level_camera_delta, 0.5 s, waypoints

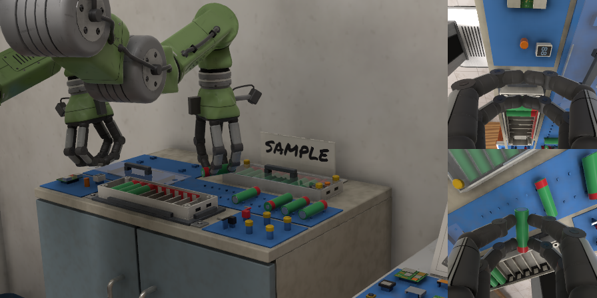R -24 364 1323, 0 100 0, 43 0 -90, 12, tips 18 -14 146, 18 14 146, -18 14 146, -18 -14 146. L -261 379 1396, 13 98 -11, 65 0 76, 0, tips 18 8 130, 18 -5 130, -18 -6 130, -18 6 130. Base. Camera 427, -1 24 97, 100 4 0

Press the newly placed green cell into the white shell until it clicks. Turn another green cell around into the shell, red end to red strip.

R450500500500610501488t500511496i500485494m500485494r500515494 L500501500500500500500t500499499i500502499m500503499r500497499 B500500500
